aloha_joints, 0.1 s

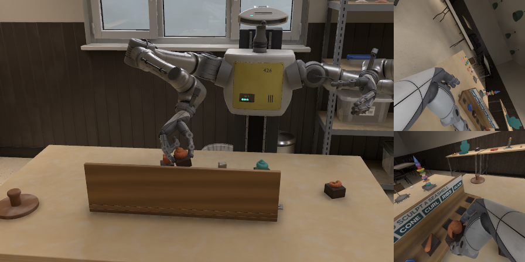R joints 97 60 -90 89 -117 65 -39, 775 -215 108, 53 41 -74, 42 -89 -19, 26, tips 14 20 134, 16 75 135, 7 49 68, -11 47 61. L joints 5 81 20 124 -97 43 -60, 536 289 258, 48 -88 -6, -79 -46 41, 104, tips 9 10 133, 25 -112 135, 6 -113 135, -11 -113 131. Torso joints 551. Base. Camera 1819 17 601, -92 -16 -36, -17 99 -1
[0.082, 1.414, 0.343, 2.164, -1.689, 0.751, -1.053, 1.00, 0.009, 0.010, 0.133, 0.025, -0.112, 0.135, 0.006, -0.113, 0.135, -0.011, -0.113, 0.131, 1.697, 1.052, -1.575, 1.547, -2.040, 1.135, -0.682, 0.25, 0.014, 0.020, 0.134, 0.016, 0.075, 0.135, 0.007, 0.049, 0.068, -0.011, 0.047, 0.061, 0.551, 0.000, 0.000, 0.000]

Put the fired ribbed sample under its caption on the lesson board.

[0.082, 1.414, 0.343, 2.164, -1.689, 0.751, -1.053, 1.00, 0.009, 0.010, 0.133, 0.025, -0.112, 0.135, 0.006, -0.113, 0.135, -0.011, -0.113, 0.131, 1.677, 1.052, -1.579, 1.428, -2.017, 1.153, -0.713, 0.10, 0.013, 0.036, 0.131, 0.018, 0.059, 0.131, 0.007, 0.048, 0.067, -0.011, 0.047, 0.061, 0.551, 0.000, 0.000, 0.000]
